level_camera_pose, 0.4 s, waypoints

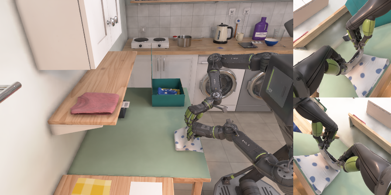R 230 715 892, -47 85 -23, -76 -52 -38, 0, tips 15 40 124, 21 51 126, 4 48 126, -12 47 122, -27 49 109. L 221 721 801, -42 87 26, 74 50 -46, 0, tips 16 -36 125, 22 -49 125, 5 -45 124, -13 -47 122, -28 -49 109. Base. Camera 1625, -1 51 86, 100 3 0
R557679473453585477424448462000t500500500i500500500m500500500r500500500l500500500 L555680450458587526574550454000t500500500i500500500m500500500r500500500l500500500 B500500500

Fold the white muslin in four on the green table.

R563684473449582475427443463000t505538478i497475488m501487493r500501500 L560685450453583530570556456000t504459477i496523488m500510494r500499500l500499500
